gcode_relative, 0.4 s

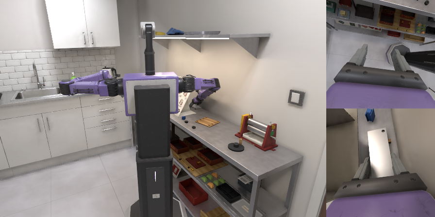R 668 -441 26, 65 27 -71, 38 -92 0, 58. L 424 231 234, 21 -54 -82, -93 -36 0, 72. Base. Camera -1265 50 691, 94 -9 -33, -10 -99 -2

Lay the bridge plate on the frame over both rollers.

T1 G91 G1 X-7.5 Y1.1 Z19.2 A0.0 B0.0 C0.0 S47.4
